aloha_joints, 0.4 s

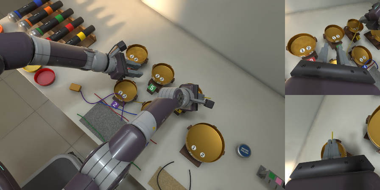R joints -5 90 -19 39 -44 29 -90, 809 -204 107, 72 -28 -63, -62 -66 -42, 2. L joints -6 42 27 68 118 22 46, 694 44 128, 71 -42 -57, -51 -86 0, 30. Torso joints 668. Camera 401 -199 749, 34 22 -91, 71 -69 10
[-0.108, 0.732, 0.477, 1.193, 2.052, 0.391, 0.805, 0.32, -0.082, 1.573, -0.332, 0.679, -0.769, 0.510, -1.571, 0.02, 0.668]

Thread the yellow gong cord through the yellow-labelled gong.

[-0.108, 0.732, 0.478, 1.193, 2.053, 0.392, 0.804, 0.32, -0.115, 1.611, -0.353, 0.681, -0.892, 0.557, -1.422, 0.00, 0.668]
